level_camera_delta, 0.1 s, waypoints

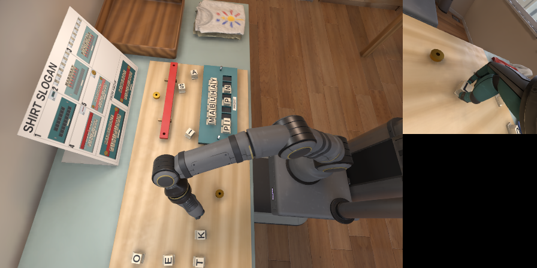R 24 703 33, 0 100 0, 61 0 -79, 12, tips 13 21 105, 13 54 106, 5 36 62. Base. Camera 739, 6 93 37, 100 -7 0

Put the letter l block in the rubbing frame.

R500485500499501500488t500509498i501492498m500500497 B500501500
